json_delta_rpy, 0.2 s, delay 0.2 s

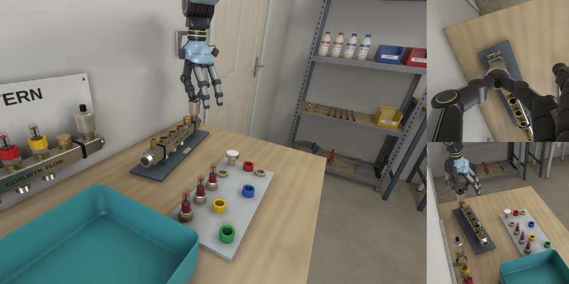R 891 -221 161, 0 0 -100, -98 17 0, 8, tips 0 -17 175, 30 95 177, 0 14 178, -30 95 176. Camera 383 385 378, 50 -74 -45, -80 -59 7

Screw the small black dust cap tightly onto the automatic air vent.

{"arm": {"position": {"x": -0.1, "y": -0.8, "z": -0.9}, "rotation": {"roll": 0.2, "pitch": -0.1, "yaw": -0.3}, "grip": 0.07, "thumb": {"thumb_x": 0.0, "thumb_y": -4.1, "thumb_z": 1.0}, "middle": {"middle_x": 0.0, "middle_y": 6.0, "middle_z": 2.0}}}
